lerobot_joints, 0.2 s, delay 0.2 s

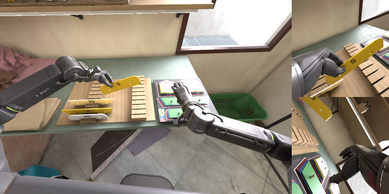R joints 45 53 -73 132 -17 -63 61, 503 -117 151, 67 -5 -74, 68 44 59, 66, tips 12 0 105, 18 79 106, 3 79 105, -11 79 103, -23 79 90. L joints 52 64 -52 115 -115 61 -118, 522 211 175, -4 -45 -89, -99 -9 9, 0, tips 13 -33 104, 19 -45 105, 6 -44 105, -9 -35 47, -18 -36 43. Torso joints 718. Base. Head 4 51. Camera 129 6 582, 63 5 -78, 8 -100 0
{"right_j1.pos": 44.6, "right_j2.pos": 52.9, "right_j3.pos": -73.4, "right_j4.pos": 132.4, "right_j5.pos": -16.8, "right_j6.pos": -63.0, "right_j7.pos": 60.6, "right_grip.pos": 82, "right_thumb_x.pos": 12.5, "right_thumb_y.pos": -0.3, "right_thumb_z.pos": 104.8, "right_index_x.pos": 17.7, "right_index_y.pos": 78.7, "right_index_z.pos": 105.7, "right_middle_x.pos": 3.0, "right_middle_y.pos": 78.8, "right_middle_z.pos": 105.1, "right_ring_x.pos": -10.9, "right_ring_y.pos": 79.0, "right_ring_z.pos": 102.6, "right_little_x.pos": -22.9, "right_little_y.pos": 78.6, "right_little_z.pos": 90.4, "left_j1.pos": 52.4, "left_j2.pos": 63.7, "left_j3.pos": -52.2, "left_j4.pos": 115.0, "left_j5.pos": -115.0, "left_j6.pos": 61.2, "left_j7.pos": -117.9, "left_grip.pos": 0, "left_thumb_x.pos": 12.9, "left_thumb_y.pos": -32.8, "left_thumb_z.pos": 104.0, "left_index_x.pos": 19.1, "left_index_y.pos": -44.9, "left_index_z.pos": 105.3, "left_middle_x.pos": 6.1, "left_middle_y.pos": -44.3, "left_middle_z.pos": 105.0, "left_ring_x.pos": -8.7, "left_ring_y.pos": -35.3, "left_ring_z.pos": 46.8, "left_little_x.pos": -18.3, "left_little_y.pos": -35.6, "left_little_z.pos": 42.6, "t1.pos": 717.7, "forward.pos": 0.0, "left.pos": 0.0, "turn_left.pos": 0.0, "pan.pos": 4.4, "tilt.pos": 51.0}

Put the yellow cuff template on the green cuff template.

{"right_j1.pos": 42.9, "right_j2.pos": 46.3, "right_j3.pos": -78.5, "right_j4.pos": 131.1, "right_j5.pos": -40.7, "right_j6.pos": -63.4, "right_j7.pos": 57.3, "right_grip.pos": 82, "right_thumb_x.pos": 12.5, "right_thumb_y.pos": -0.3, "right_thumb_z.pos": 104.8, "right_index_x.pos": 17.7, "right_index_y.pos": 78.0, "right_index_z.pos": 105.6, "right_middle_x.pos": 3.1, "right_middle_y.pos": 78.1, "right_middle_z.pos": 105.1, "right_ring_x.pos": -10.8, "right_ring_y.pos": 78.3, "right_ring_z.pos": 102.6, "right_little_x.pos": -23.2, "right_little_y.pos": 79.9, "right_little_z.pos": 90.3, "left_j1.pos": 54.8, "left_j2.pos": 46.0, "left_j3.pos": -54.1, "left_j4.pos": 107.4, "left_j5.pos": -115.3, "left_j6.pos": 60.0, "left_j7.pos": -113.6, "left_grip.pos": 0, "left_thumb_x.pos": 14.4, "left_thumb_y.pos": -47.5, "left_thumb_z.pos": 97.8, "left_index_x.pos": 17.7, "left_index_y.pos": -37.0, "left_index_z.pos": 102.1, "left_middle_x.pos": 4.5, "left_middle_y.pos": -37.1, "left_middle_z.pos": 101.1, "left_ring_x.pos": -8.5, "left_ring_y.pos": -35.1, "left_ring_z.pos": 46.9, "left_little_x.pos": -17.9, "left_little_y.pos": -35.7, "left_little_z.pos": 42.4, "t1.pos": 718.0, "forward.pos": 0.0, "left.pos": -0.1, "turn_left.pos": 0.0, "pan.pos": 4.5, "tilt.pos": 51.0}
